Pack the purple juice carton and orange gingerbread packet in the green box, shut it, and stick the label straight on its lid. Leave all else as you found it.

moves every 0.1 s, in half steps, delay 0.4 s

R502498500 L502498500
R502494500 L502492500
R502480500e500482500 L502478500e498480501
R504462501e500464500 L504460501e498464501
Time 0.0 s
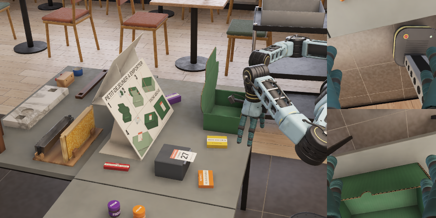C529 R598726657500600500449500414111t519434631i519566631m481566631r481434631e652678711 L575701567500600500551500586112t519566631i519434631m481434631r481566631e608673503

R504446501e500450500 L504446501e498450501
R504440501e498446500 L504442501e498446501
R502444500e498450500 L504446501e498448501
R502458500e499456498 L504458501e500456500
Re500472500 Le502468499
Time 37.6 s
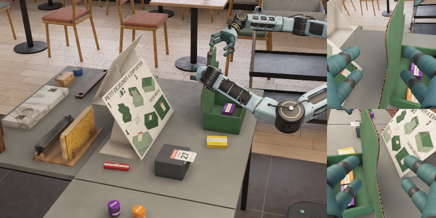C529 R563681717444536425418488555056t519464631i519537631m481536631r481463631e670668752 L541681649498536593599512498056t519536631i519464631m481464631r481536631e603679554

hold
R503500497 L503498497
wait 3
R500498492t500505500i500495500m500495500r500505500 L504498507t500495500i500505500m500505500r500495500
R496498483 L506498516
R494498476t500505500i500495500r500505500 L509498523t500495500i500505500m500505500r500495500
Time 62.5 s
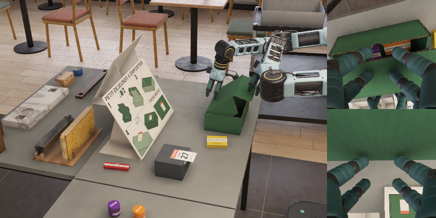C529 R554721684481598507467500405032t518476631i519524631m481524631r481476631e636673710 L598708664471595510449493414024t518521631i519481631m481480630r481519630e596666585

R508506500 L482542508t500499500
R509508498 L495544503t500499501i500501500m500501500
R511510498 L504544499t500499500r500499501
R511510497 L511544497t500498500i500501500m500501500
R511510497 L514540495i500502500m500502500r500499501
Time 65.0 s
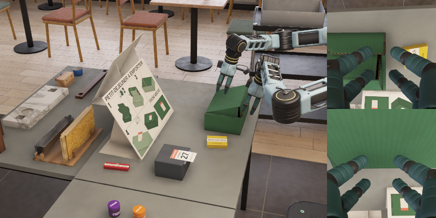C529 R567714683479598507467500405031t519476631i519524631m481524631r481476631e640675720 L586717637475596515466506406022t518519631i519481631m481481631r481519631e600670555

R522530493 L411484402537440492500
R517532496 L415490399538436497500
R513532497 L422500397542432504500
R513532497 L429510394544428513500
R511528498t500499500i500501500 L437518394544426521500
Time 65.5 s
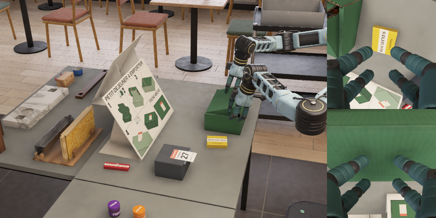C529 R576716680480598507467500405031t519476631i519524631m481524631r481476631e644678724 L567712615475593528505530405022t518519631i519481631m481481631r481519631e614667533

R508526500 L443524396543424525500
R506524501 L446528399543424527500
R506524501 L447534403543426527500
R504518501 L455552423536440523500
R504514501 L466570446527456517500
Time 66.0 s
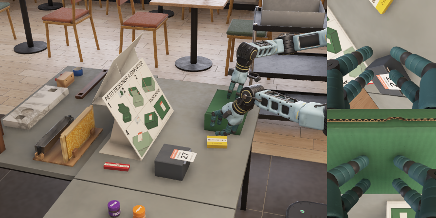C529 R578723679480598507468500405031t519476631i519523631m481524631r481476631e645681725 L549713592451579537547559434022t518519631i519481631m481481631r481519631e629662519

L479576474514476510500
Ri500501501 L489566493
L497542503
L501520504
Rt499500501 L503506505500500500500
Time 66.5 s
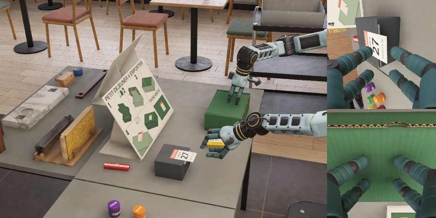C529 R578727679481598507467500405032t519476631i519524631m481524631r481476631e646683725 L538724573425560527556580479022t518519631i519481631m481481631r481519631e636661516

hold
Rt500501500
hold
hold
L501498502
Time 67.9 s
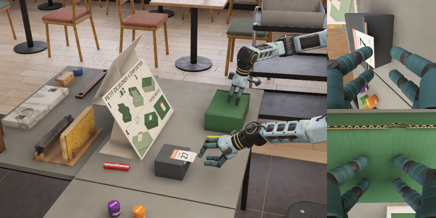C529 R579727678481598507467500405032t519476631i519524631m481524631r481476631e646683725 L536731573424559526556581481022t518519631i519481631m481481631r481519631e633665517

R481454520505424489500t500505500i500494500m500495500r500505500 L470506511t500497499i500504499m500505499r500495499e471512518
R473468526506396485500t500505500i500494500m500495500r500505500 L472502512t500499500i500501500m500501500r500498500e473512518
R470476530508386485500t500505500i500494500m500495500r500505500 L473500510t500497499i500504499m500503499r500496499e475510517
R468480531508382485500t500505500i500494500m500495500r500505500 L477500509t500501501i500498501m500499501r500502501
R470480530508382485500t500505500i500495500m500495500r500505500 L479498509t500500501i500499501m500498501
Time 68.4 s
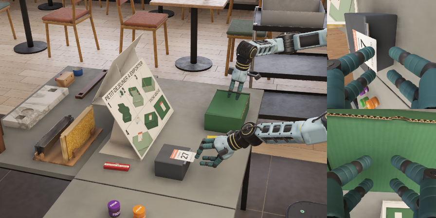C529 R577720680482598505480502402022t519481631i519519631m481519631r481480631e645681725 L532732574424559525556581481018t518517631i519484630m481484630r481516631e631667519

R471480528505386487500t500502500i500498500m500498500r500503500 L486498507m500498501r500503501
R473482526505394487500t500504499i500494498m500494498r500506498
R478486523506412491500t500501500i500499500m500499500r500501500
R484488517506432493500t500503499i500494498m500495498r500505498
R491492510503460497500t500502499m500496499
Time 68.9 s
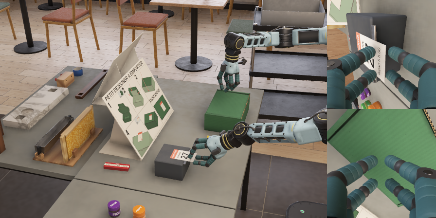C529 R570715686493600499562504422006t519488631i519511631m481512631r481487631e641672724 L526733576424559525556580481016t518516631i519484631m481485631r481515631e626669522

Rt500501500i500498500m500498500r500502500
Rt500499501i500503501m500502501r500499501
hold
Rm500502501
hold
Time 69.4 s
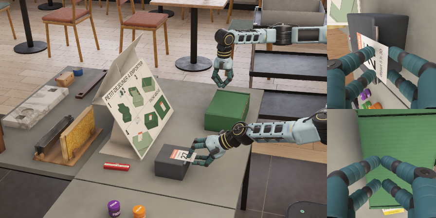C529 R566713689500600500594500466000t519491630i519506630m481507630r481492630e637667717 L526733577423559525556581481016t518516631i519484631m481484631r481516631e626669523

hold
R503500503
L504498499
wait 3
Lt500494500i500505500m500505500r500494500
hold
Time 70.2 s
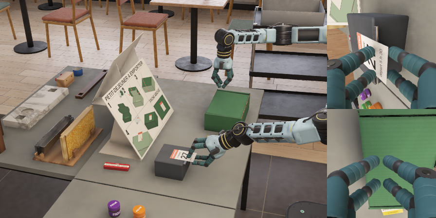C529 R566713690500600500594500467003t519490631i519510631m481510631r481491631e637667717 L526733577423559525556581481016t518516631i519484631m481484631r481516631e626669523

Lt500494500i500505500m500505500
Lt500494500i500505500m500505500r500494500
Lt500494500i500505500m500505500r500494500
Li500505500m500505500r500494500
Lt500498499i500502499m500502499r500498499
Lt500496498i500507497m500507497r500494497
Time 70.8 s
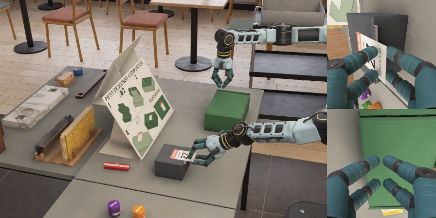C529 R566713690500600500594500467003t519490631i519510631m481510631r481491631e637667717 L526733576423559525556581481006t518510631i519488631m481488631r481511631e626669522

R503500503500498500500 Lt500496497m500507496
hold
Lm500506497
R504498501 L504490501i500506497
L504482501
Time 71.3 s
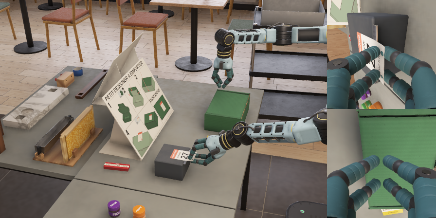C529 R566713690500600500594500467003t519490631i519510631m481510631r481491631e637667717 L526733576423559525556581481000t518506631i519491631m481491631r481507631e626669522

L504476501
L506472499
L508466500
L508456502
L510440509
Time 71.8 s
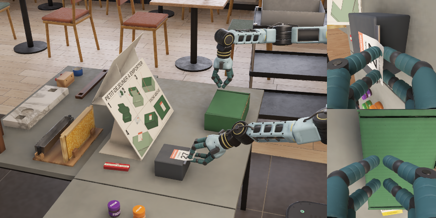C529 R566713690500600500595500468003t519490631i519510631m481510631r481491631e637667717 L526732576423559525556581481000t518506630i519492631m481492631r481506631e626669522

L518426519
L533434549
L550454582
L558476607
L562488616
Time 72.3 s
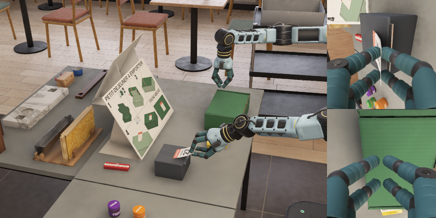C529 R566713690500600500595500468003t519490631i519510631m481510631r481491631e637667717 L527724576423559525556581481000t518505630i519492630m481492630r481505630e628666520

L564492618
L564492616e454524538
L564492616e447526549
L564492618500502500500e442530560
L564494618e442538568
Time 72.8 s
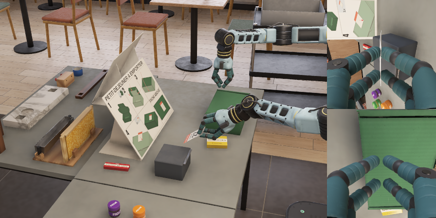C529 R566713690500600500595500468003t519490631i519510631m481510631r481491631e637667717 L535714591423559525556581481000t518505630i519492630m481492630r481505630e626666522

L564494618e441538580
L564494616e443536589
L564494616e446536602
L564494616e451534608
L564494618e460534616
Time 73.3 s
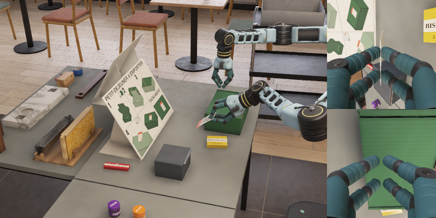C529 R566713690500600500595500468003t519490631i519510631m481510631r481491631e637666717 L548713617423559525556581481000t518505630i519492630m481492630r481505630e615672533

L564494616e467526620
L563494614t500498500m500506498e477522620
L557496602500502500500e487518612
L550498590e495514598
L540506573
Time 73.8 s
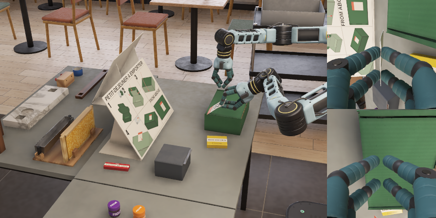C529 R566713690500600500595500468003t519490631i519510631m481510631r481491631e637667717 L563712645424559525556580481000t518505630i519492630m481492630r481505630e603680555

L529512558
L522520546
L515524539
L508518525
L505510512
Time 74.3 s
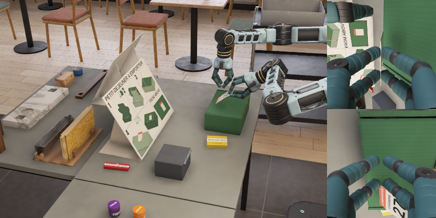C529 R566713690500600500595500468003t519490631i519510631m481510631r481491631e637667717 L575712667424559525556580480000t518505631i519492630m481492631r481505630e600684579

hold
hold
hold
hold
hold
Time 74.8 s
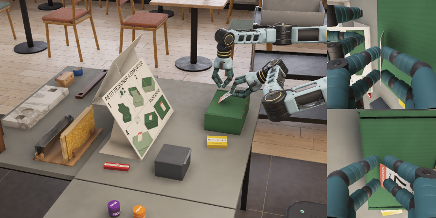C529 R566713690500600500595500468003t519490631i519510631m481510631r481491631e637667717 L577716675424560526556580480000t518505631i519492630m481492631r481505631e602687587

L500498498
hold
L501498496
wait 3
L500508500
R501500496 L500518500
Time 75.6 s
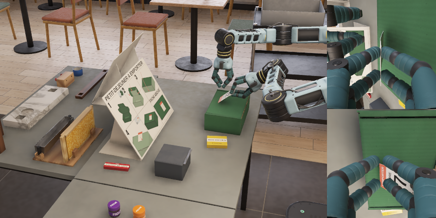C529 R566713690500600500595500468003t519490631i519510631m481510631r481491631e637667717 L577716675424559526556580481000t518505631i519492630m481492631r481505631e602687586

R497510479 L502524499
R493522459 L507526498
R490532446 L509526496
R490534446 L509524496e502506499
R493534459 L509524496e502504499
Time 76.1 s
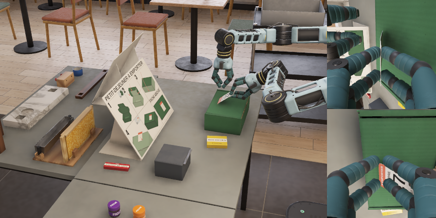C529 R566713690500600500595500468003t519490631i519510631m481510631r481491631e637667717 L577718675424559526556580481000t518505631i519492630m481492631r481505631e602687586

R497534477 L509522496
R502532490 L509516498
R505530497
R504528499
R504526499
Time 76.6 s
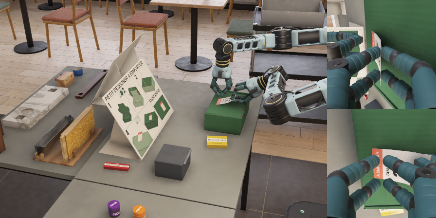C529 R564719681501600500595499468003t519490631i519510631m481510631r481491631e635669709 L578723674424559526556581481000t518505631i519492630m481492631r481505631e603689586

R504522499
R502520499
R502514500
hold
hold
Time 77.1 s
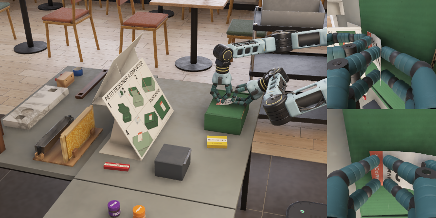C529 R564727679500600500595500468003t519490631i519510631m481510631r481491631e635672708 L579725674424559526556580481000t518505631i519492630m481492631r481505631e604690585

L502498499t500498499i500504499m500505498r500497499
L502496499t500499500i500501500m500502500r500499500
Lt500501500i500499500m500499500r500501500
Ri500500501 Lt500503500i500497500m500497500r500503500
Rr500499501 Lt500505500i500495500m500494500r500505500
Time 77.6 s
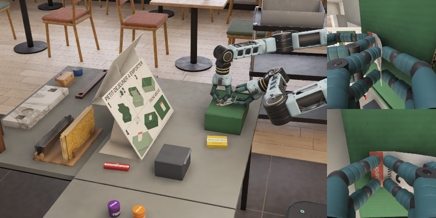C529 R564728679500600500595500468003t519490631i519510631m481510631r481491631e635672707 L579725674424559526556581481000t518505631i519492630m481492631r481506631e604690585

Lt500510499i500493500m500493500r500509499
L504498499t500509499i500496500m500495500r500509499
Rr500498501 Lt500508499i500497500r500508499
L509496498r500506499
L511496498i500501500m500501500r500501500
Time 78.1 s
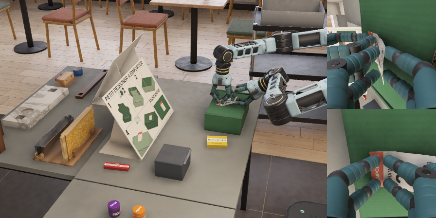C529 R564728679500600500595500468002t519491631i519510631m481510631r481491631e635672707 L579725674424559526556580481005t518510632i519489631m481489631r481509631e604690585

L511496497t500495499i500506498m500506498r500493498
Rt500498501r500497501 L511498497t500494499m500507498r500491498
L511498497
Rr500496501 L511498498500500500500t500497499i500503499
hold
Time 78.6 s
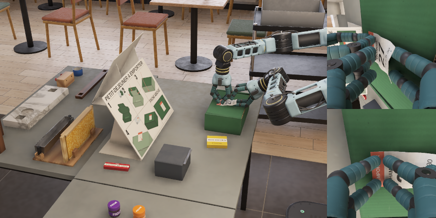C529 R564728679500600500595500468002t519492631i519510631m481510631r481492631e635672707 L579725674424559526556581481017t518519631i519486631m481486631r481518631e604690585

Rt500497501m500499500r500496502 L509498498t501499500i500500501m500500501r500499500
Rr500496502 L509498498t501500500i500499501m500498501
Li500498501
Rt500497502r500496502
Rr500495502 Lt500502501i500494501m500494501r500504501
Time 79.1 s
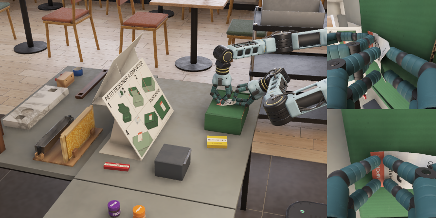C529 R564728679500600500595500468002t519491631i519510631m481510631r481491630e635672707 L580725674423559526556581481006t518513630i519491629m481492629r481512630e604690585

hold
Rt500496502 Lt500502501
Li500498501
Rr500495502 L502500500
Ri500501500m500501500 L502500500
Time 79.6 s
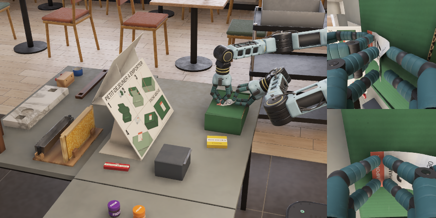C529 R564728679500600500595500468002t519491631i519509631m481509631r481491631e635672707 L581725673423559526556581481008t519514630i519489630m481490630r481511630e604690585

L502500499
Rt500495501
Rt500495502
Rr500494503
Ri500501500
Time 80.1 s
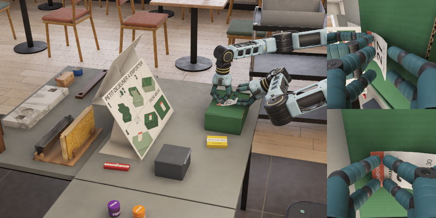C529 R564728679500600500595500468002t519491631i519509631m481509631r481491631e635672707 L581725673424559526556581481015t518515631i519485631m481485631r481515631e604690585

Rt500495502
hold
Rt500494502i500499500
Ri500499500 L500500502
L500502502
Rr500493502
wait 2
L509500496
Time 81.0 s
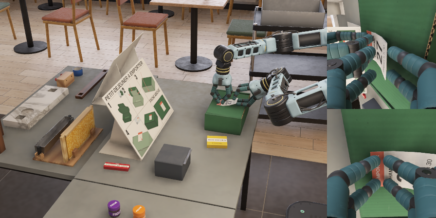C529 R564728679499600500595500467002t519491631i519510631m481510631r481491631e635672707 L582725673424559526556581481015t518515631i519485631m481485631r481515631e604690585

Rt500494502 L518498492499500498500
Rr500493503 L520496484499500496500
R502508500 L513490472498500493500
R502498500t501493502 L501480455496500491500
R502486500 L488468438497500489500e486474441
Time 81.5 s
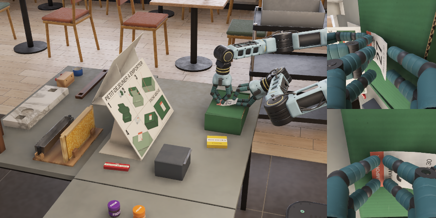C529 R564728679500600500595500468002t519491631i519509631m481510631r481491631e635672707 L582725673424559526556581481015t518515631i519485631m481485631r481515631e604690585

R507480498e502486511 L479458419495500488500
R518478494t500501500r500498501 L472450403495500486500
R536484488t499505499r500504498 L467450391495498488500
R547492485t499506499r500505498 L461452388496498491500
R542502488r500505498 L460458394498498493500
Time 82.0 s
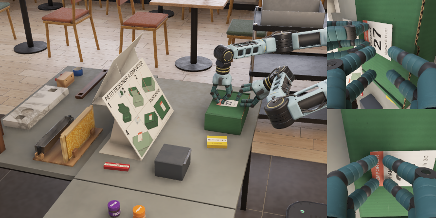C529 R564727679500600500595500468007t519486632i519509631m481510631r481487633e635672708 L584722666427564525560577479015t518515631i519485631m481485631r481515631e603689579

R526508494t500502499 L460462402497500495500
R513516497 L466470418497500495500
R504520499 L474476438e523466440
R504522499 L486486464499498498500
R502520500
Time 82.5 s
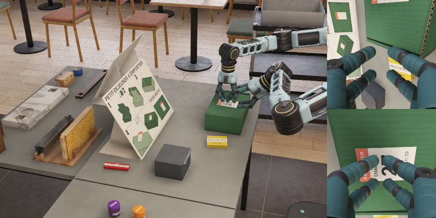C529 R570724677500600500595501468003t519490632i519509631m481510631r481489632e637672714 L576712643433570524566571477015t518515631i519485631m481485631r481515631e604681555

R503514503
R503510503 L502500500
R503498503
R504484501
R510478500
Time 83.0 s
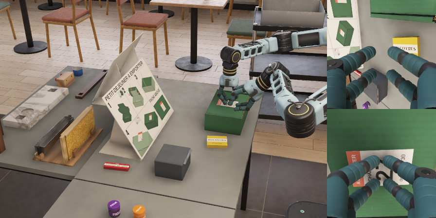C529 R571728676500600500595500468002t519490631i519509631m481510631r481490631e638674715 L571707631435572523568569476015t518515631i519485631m481485631r481515631e608675542

R519476496
R533484490
R542492488
R538502489
R524508495
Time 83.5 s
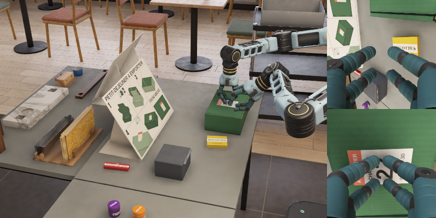C529 R571727676500600500595500468002t519490631i519509631m481510631r481490631e638674715 L571708630435572523568569477015t518515631i519485631m481485631r481515631e608675542

R511516497
R504520499
R504522501
R504522501
hold
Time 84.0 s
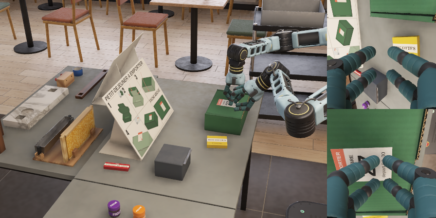C529 R578725674500600500595500468002t519490631i519509631m481510631r481490631e640675719 L571707630435572523568569477015t518515631i519485631m481485631r481515631e608675542

R504512501
hold
hold
R504488501t500486501i500514500m500512500r500486501 L497488489t500511500i500488500m500488500r500512500
R503464505t500479500i500522499m500519500r500479500 L492476473t500516500i500484500m500484500r500516500
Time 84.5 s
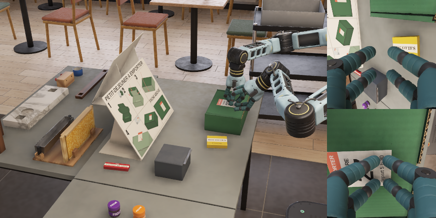C529 R578728674500600500595500468002t519491631i519509631m481510631r481491631e640676719 L571707630434572523568569477015t518515631i519485631m481485631r481515631e608675542

R502432517t500478500i500519500m500516500r500478500 L487464460
R503410532t500492500i500509500m500509500r500490500 L489460454
R506404551t500501500i500501500r500499500 L490462458
R504406567 L490470467
R505414573 L495482480
R503422571e509454529 L498492491
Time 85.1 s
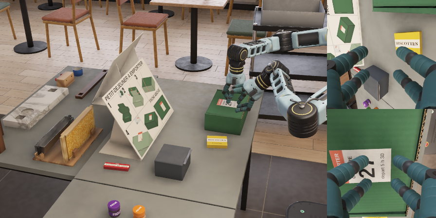C529 R578723675500600500595500468036t519473631i519525631m481524631r481475631e640674720 L570704627435572523568569477040t518529632i519473632m481473631r481527631e610673538

R503436556e512456526
R504450542e508458518 L502498500
R504470526e505468512
Re503484505
hold
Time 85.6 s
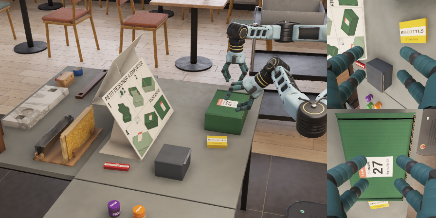C529 R579703688500600500595500468037t519474631i519527631m481526631r481473631e642666727 L567699620435572523568569477046t518531631i519469631m481469631r481531631e614669532

R502498500
hold
hold
hold
L504498501
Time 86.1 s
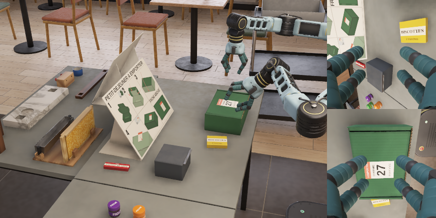C529 R579697694500600500595500468036t519474631i519527631m481526631r481473631e644660730 L567699620435572523568569477046t518531631i519469631m481469631r481531631e614669532

L506498501
hold
L504498501
hold
hold
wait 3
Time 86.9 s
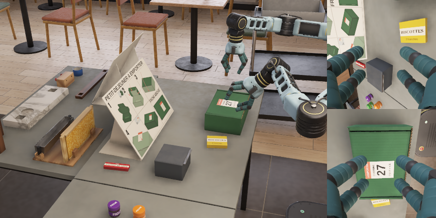C529 R579697694500600500595500468036t519474631i519527631m481526631r481473631e644660730 L568699620435572523568569477046t518531631i519469631m481469631r481531631e614669532

hold
hold
hold
hold
hold
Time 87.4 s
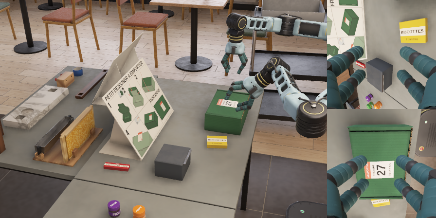C529 R579697694500600500595500468036t519474631i519527631m481526631r481473631e644660730 L568698620435572523568569477046t518531631i519469631m481469631r481531631e614669532

hold
